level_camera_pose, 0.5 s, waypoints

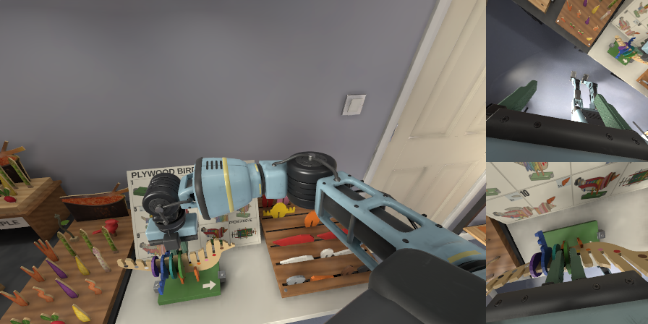R -167 483 312, 0 100 1, 99 0 16, 13. L -401 140 12, 0 100 0, 88 0 48, 110. Base. Head -28 32. Camera 600, 0 53 85, 100 0 0
R458621328500600501599500516013 L400535253500600500588500548110 B500500500 E500500

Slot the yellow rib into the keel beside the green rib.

R458617328500600501599500516010
